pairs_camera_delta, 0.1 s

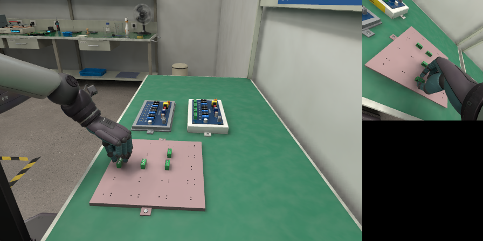R -174 106 672, -1 89 45, 100 4 -4, 5, tips 15 33 125, 15 63 126, 7 43 74, -10 40 66, -22 39 59. Base. Camera 422, 2 -89 -45

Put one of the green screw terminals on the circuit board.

position x=+0 y=+5 z=+2 grip=-5 thumb thumb_x=+0 thumb_y=+5 thumb_z=+0 index index_x=+1 index_y=-7 index_z=+0 middle middle_x=+0 middle_y=+0 middle_z=+0 ring ring_x=+0 ring_y=+0 ring_z=+0 little little_x=+0 little_y=+0 little_z=+0 | base forward=+0 left=+0 turn_left=+0.0
